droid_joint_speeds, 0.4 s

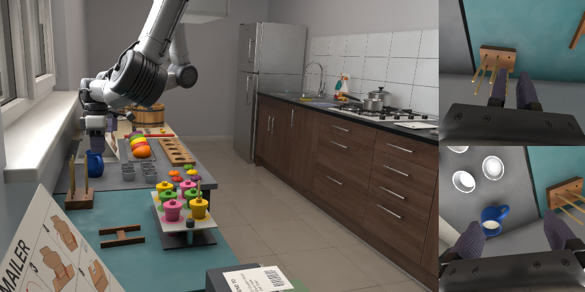R joints -20 18 -19 117 17 -87 35, 245 -183 985, 1 15 -99, 18 97 15, 94. L joints 24 24 -78 103 28 -85 70, 284 53 973, 0 0 -100, 10 100 0, 19. Torso joints 667. Base. Camera 265 1199 1262, -30 -92 -24, -95 30 4

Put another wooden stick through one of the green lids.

[0.00, 0.00, 0.00, 0.00, 0.00, 0.00, 0.00, 0.00, 0.13, -0.27, 0.00, -0.43, 0.08, 0.10, -0.10, 0.80, -0.001, 0.000, 0.000, 0.000]
